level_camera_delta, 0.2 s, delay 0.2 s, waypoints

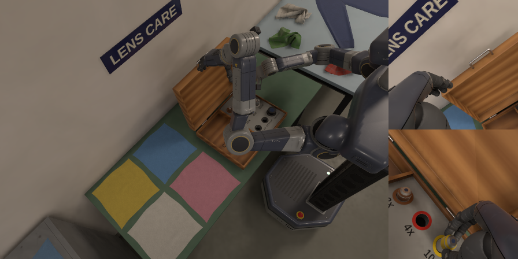R 148 1156 849, 2 100 -3, -93 3 36, 16, tips 15 30 125, 24 62 126, 6 61 125, -10 43 56, -22 42 51. L 11 738 641, 0 100 0, 75 0 -66, 96, tips 15 12 123, 21 -106 124, 4 -106 125, -13 -107 122, -28 -104 102. Base. Camera 1224, -9 87 48, 99 11 0

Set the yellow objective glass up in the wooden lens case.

R500504500500500500486t502513497i499493498m500496498r500500500l501499500 L500500500 B500500500
